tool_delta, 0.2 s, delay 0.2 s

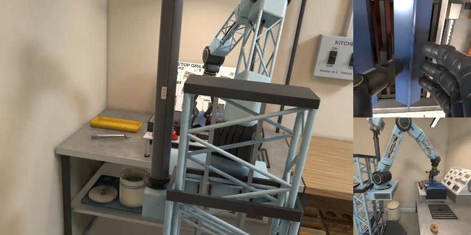R 160 476 1454, -9 100 2, -98 -9 17, 24, tips 0 -25 175, 30 22 178, 0 23 178, -30 23 178. Base. Camera 671, 3 33 94, 100 -8 0

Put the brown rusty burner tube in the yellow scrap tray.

R509536484493500500499t500500500i500500500m500499500r500499500 B500500500
